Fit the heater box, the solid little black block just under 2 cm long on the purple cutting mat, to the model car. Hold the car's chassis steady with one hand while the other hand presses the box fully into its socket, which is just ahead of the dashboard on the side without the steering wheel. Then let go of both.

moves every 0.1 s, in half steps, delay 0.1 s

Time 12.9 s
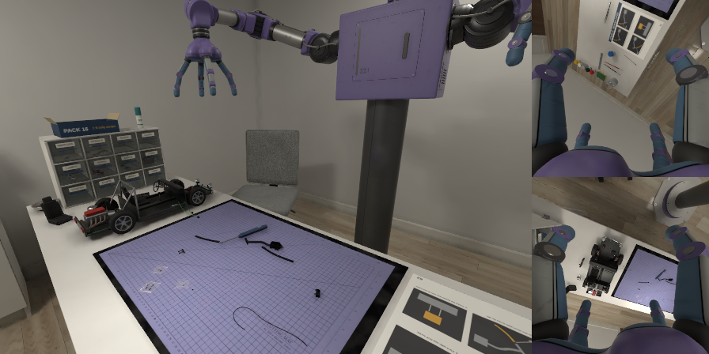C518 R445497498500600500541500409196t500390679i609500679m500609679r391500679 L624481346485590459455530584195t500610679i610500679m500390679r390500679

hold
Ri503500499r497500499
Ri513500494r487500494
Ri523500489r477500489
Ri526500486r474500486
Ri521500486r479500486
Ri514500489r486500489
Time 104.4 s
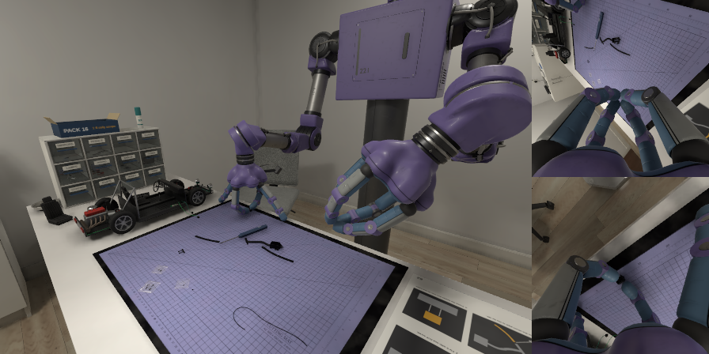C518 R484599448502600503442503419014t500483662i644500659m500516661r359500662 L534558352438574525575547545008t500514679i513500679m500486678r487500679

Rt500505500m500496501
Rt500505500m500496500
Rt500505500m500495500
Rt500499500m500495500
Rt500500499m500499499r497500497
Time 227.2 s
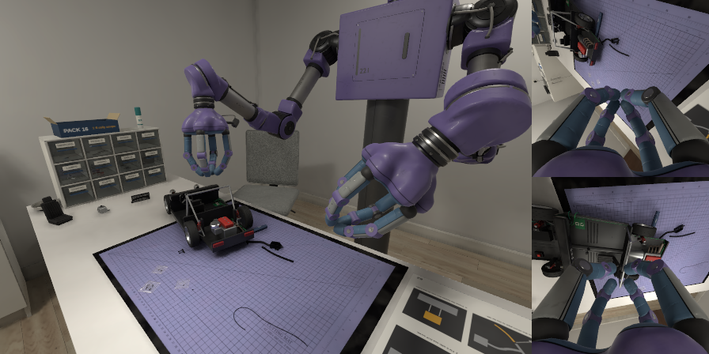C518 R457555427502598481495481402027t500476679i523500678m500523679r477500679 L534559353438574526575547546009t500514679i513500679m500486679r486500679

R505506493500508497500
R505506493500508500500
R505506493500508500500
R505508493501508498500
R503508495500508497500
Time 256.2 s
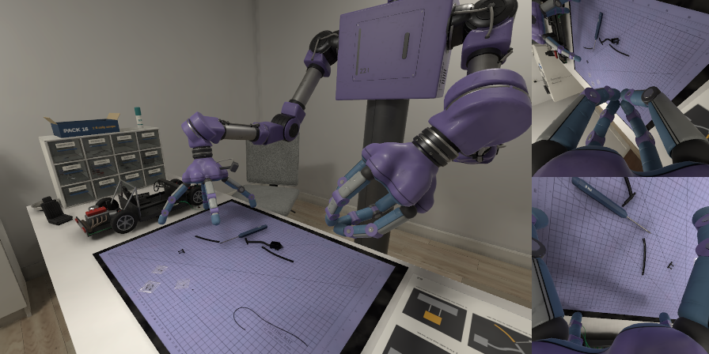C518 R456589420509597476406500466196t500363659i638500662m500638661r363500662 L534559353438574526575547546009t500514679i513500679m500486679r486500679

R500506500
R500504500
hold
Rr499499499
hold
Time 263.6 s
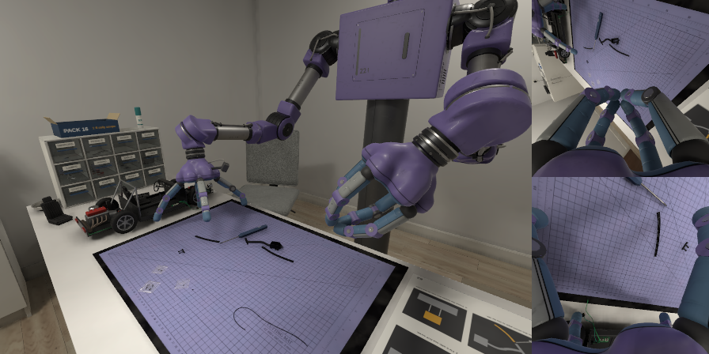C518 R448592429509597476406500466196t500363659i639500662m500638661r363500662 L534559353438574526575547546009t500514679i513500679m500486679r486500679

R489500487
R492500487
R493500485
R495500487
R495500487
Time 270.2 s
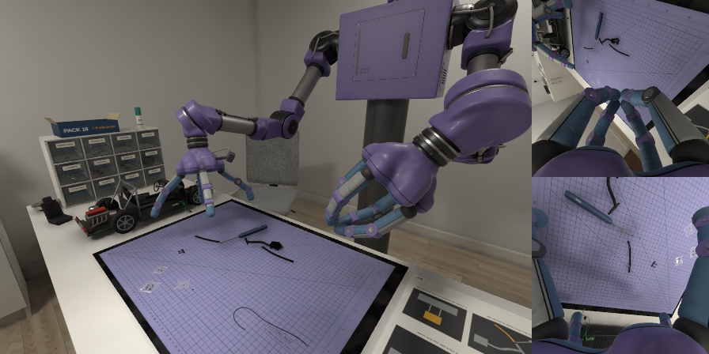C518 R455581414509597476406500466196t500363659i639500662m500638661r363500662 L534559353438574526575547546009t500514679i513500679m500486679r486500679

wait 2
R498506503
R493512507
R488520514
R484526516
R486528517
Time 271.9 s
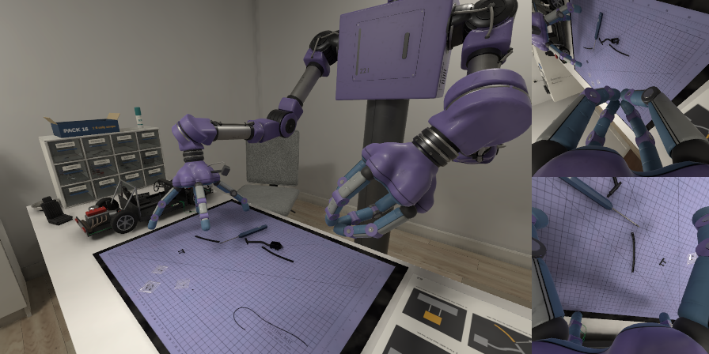C518 R451591414509597476406500466196t500363659i639500662m500638661r363500662 L534559353438574526575547546009t500514679i513500679m500486679r486500679

R502500484
R500500486
R500500486
R500500490
R502500494
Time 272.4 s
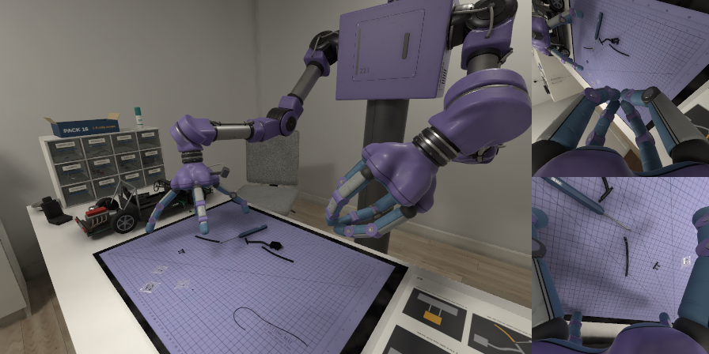C518 R451591410509597476406500466196t500363659i639500662m500638661r363500662 L534559353438574526575547546009t500514679i513500679m500486679r486500679

hold
hold
hold
hold
R500496503
R504488508
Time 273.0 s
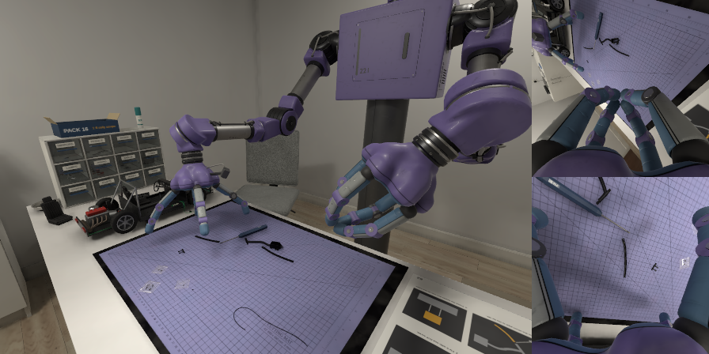C518 R451590409509597476406500466196t500363659i639500662m500638661r363500662 L534559353438574526575547546009t500514679i513500679m500486679r486500679

R506480512
R507472515
R507464515
R508462516500500500500
R508466513
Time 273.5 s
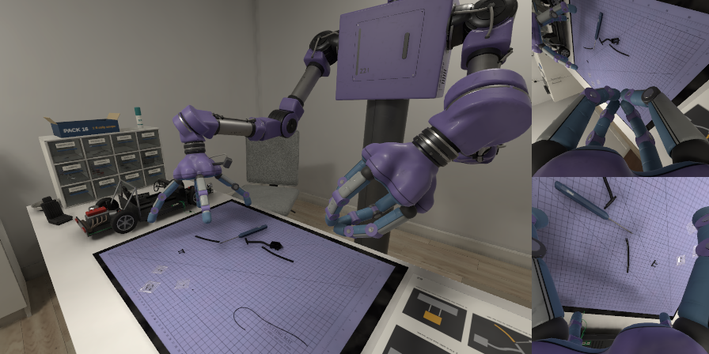C518 R453583413508597475406500466196t500363659i639500662m500638661r363500662 L534559353438574526575547546009t500514679i513500679m500486679r486500679

R506474509
R504484505
hold
hold
R500500500
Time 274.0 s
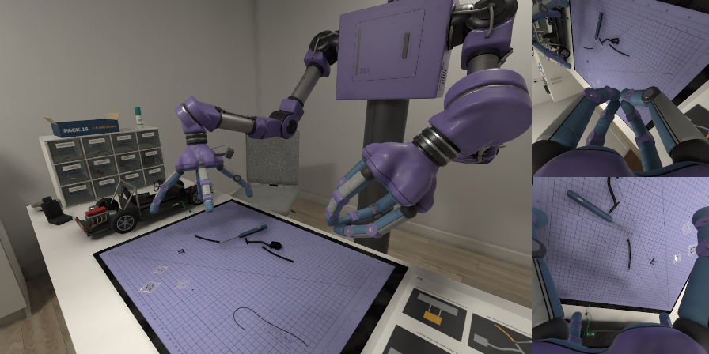C518 R454578415508597475406500466196t500363659i639500662m500638661r363500662 L534559353438574526575547546009t500514679i513500679m500486679r486500679

hold
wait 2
R502494504
R505484506499502502500
R510468514498502503500
R515454520498502506500
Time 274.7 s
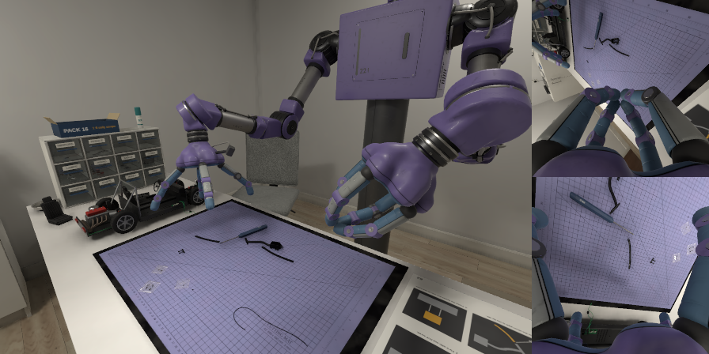C518 R455576416507597475406499467196t500363659i639500662m500638661r363500662 L534559353438574526575547546009t500514679i513500679m500486679r486500679

R519442526497502508500
R524434529497502508500
R522430531497502508500
R522432531497502508500
R519440528497502508500
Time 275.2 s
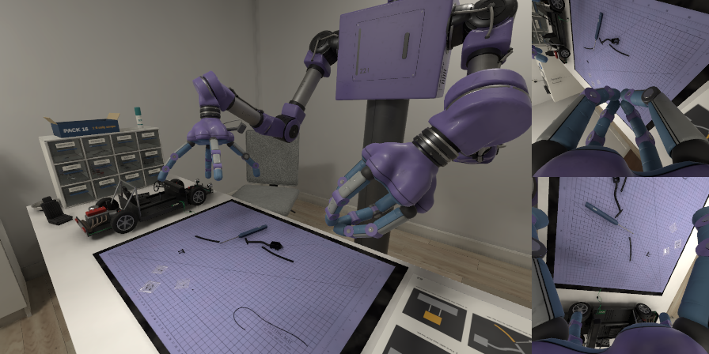C518 R460559423499596471405490469196t500363659i639500662m500638661r363500662 L534559353438574526575547546009t500514679i513500679m500486679r486500679

R517450524497502505500
R513464516498500503500
R507478510
R502490504500500500500
hold
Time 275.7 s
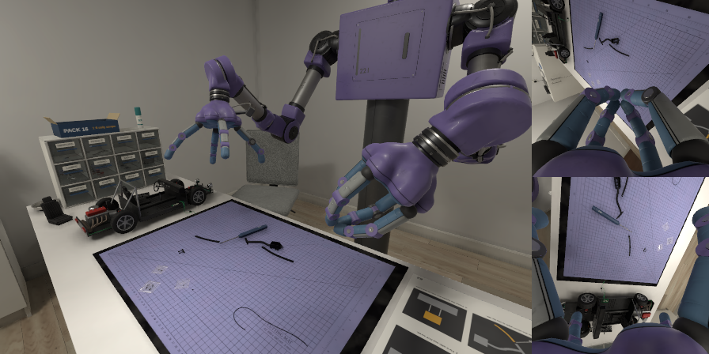C518 R464549428494595469406485471196t500363659i639500662m500638661r363500662 L534559353438574526575547546009t500514679i513500679m500486679r486500679

hold
hold
hold
hold
hold
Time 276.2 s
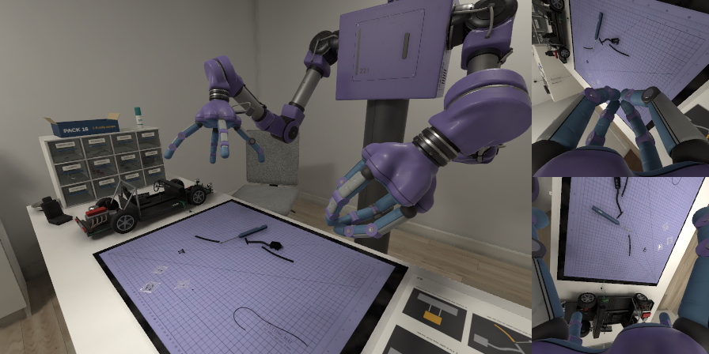C518 R464548428494595469406485471196t500363659i639500662m500638661r363500662 L534559353438574526575547546009t500514679i513500679m500486679r486500679

hold
hold
hold
hold
hold
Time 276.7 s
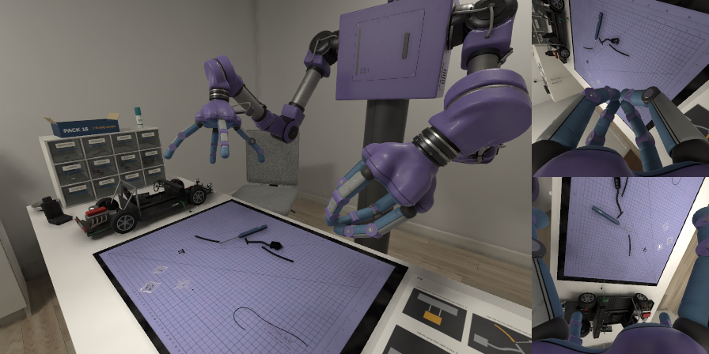C518 R464548428494595469406485471196t500363659i639500662m500638661r363500662 L534559353438574526575547546009t500514679i513500679m500486679r486500679

done
